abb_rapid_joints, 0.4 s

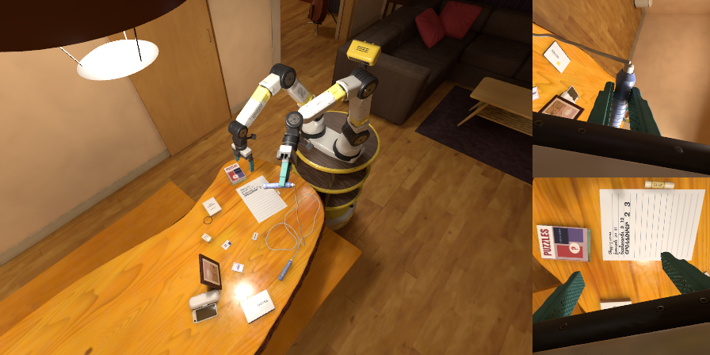R joints -4 29 -7 89 -7 61 0, 633 -199 1019, 0 0 -100, 0 100 0, 110. L joints -25 14 -10 94 -75 45 -13, 740 194 1300, 77 46 -44, 45 9 89, 22. Camera 1167 582 2104, -40 -46 -79, -70 71 -6
T_ROB_R: MoveAbsJ [-3.5,29.4,-7.1,89.1,-6.5,61.3,0.4], vmax, fine, tool0;
T_ROB_R: g_MoveTo 110.0;
T_ROB_L: MoveAbsJ [-24.6,13.8,-10.3,93.9,-74.9,45.4,-13.1], vmax, fine, tool0;
T_ROB_L: g_MoveTo 22.3;

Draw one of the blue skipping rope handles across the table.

T_ROB_R: MoveAbsJ [-3.5,29.3,-7.1,89.1,-6.5,61.4,0.4], vmax, fine, tool0;
T_ROB_L: MoveAbsJ [-17.2,27.8,-5.0,78.3,-57.3,41.6,-30.8], vmax, fine, tool0;
T_ROB_L: g_MoveTo 0.0;
